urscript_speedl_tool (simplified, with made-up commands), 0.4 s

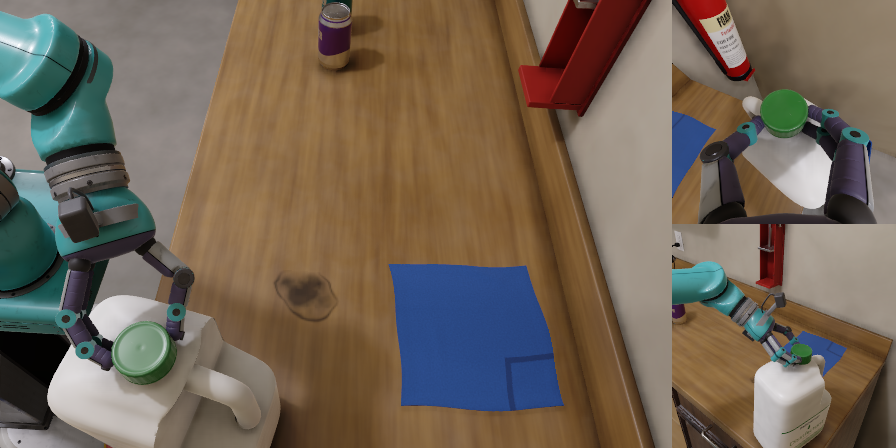R -144 408 165, 32 58 -75, -92 -1 -40, 38, tips 0 -26 121, 10 28 123, -10 24 122. Camera 1596, 4 82 57, 100 -4 0

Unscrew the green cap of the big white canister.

speedl(in_tool([0.001, 0.000, -0.002, 0.00, 0.00, 0.00]), a=5)
rq_move(147)
set_thumb([0.000, -0.041, 0.006])
set_index([0.000, 0.034, 0.003])
set_middle([0.000, 0.029, 0.002])
